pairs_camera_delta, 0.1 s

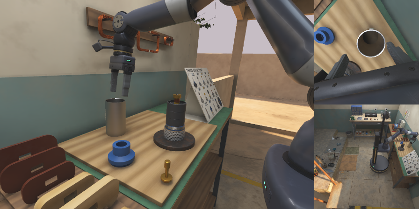R -139 -51 581, -15 98 16, -59 -22 77, 91. Base. Camera 281, 4 -97 -25

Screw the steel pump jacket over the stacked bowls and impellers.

position x=-13 y=+9 z=+4 rotation rx=-0.1 ry=-2.1 rz=+0.1 | base forward=+0 left=+0 turn_left=+0.0
